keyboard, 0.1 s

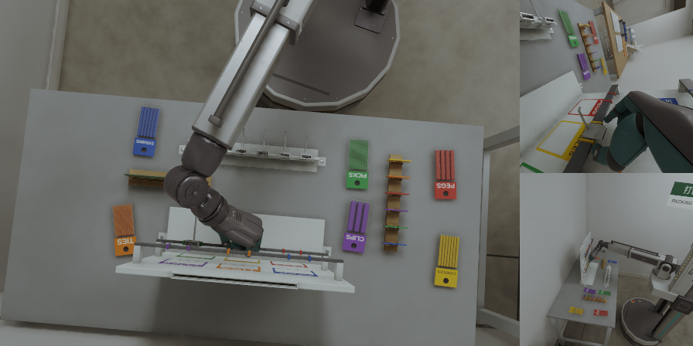R -33 1122 -47, -5 80 -60, 100 1 -7, 22, tips 15 19 122, 15 77 123, 7 35 80, -8 30 73, -18 31 64. Base. Camera 2066, 0 99 10, 100 0 0

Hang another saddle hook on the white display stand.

> index 0 0 1 middle 0 -1 1 ring 0 0 2 little 0 0 2
